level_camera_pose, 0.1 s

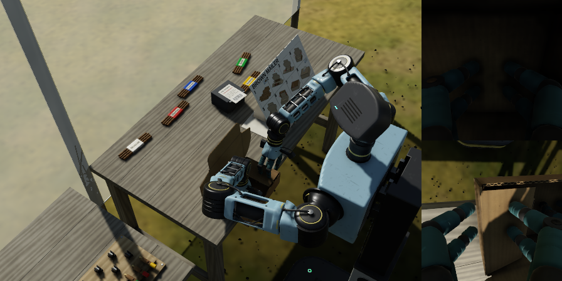R 152 1421 1103, -14 97 -20, -54 -25 -80, 41, tips 18 -28 131, 19 29 131, -19 29 131, -19 -28 131. L 35 1478 994, 0 100 0, -58 0 -82, 30, tips 18 23 131, 19 -23 131, -19 -23 131, -19 23 131. Base. Camera 1495, -4 75 67, 100 6 0
R538855526486597480446475420041t500500500i500500500m500500500r500500500 L509869498500600500442500418030t500500500i500500500m500500500r500500500 B500500500

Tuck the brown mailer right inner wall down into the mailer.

R539861525487597481445477419041i500499500 L509872498500600500442500418032t500501500i500499501m500499501
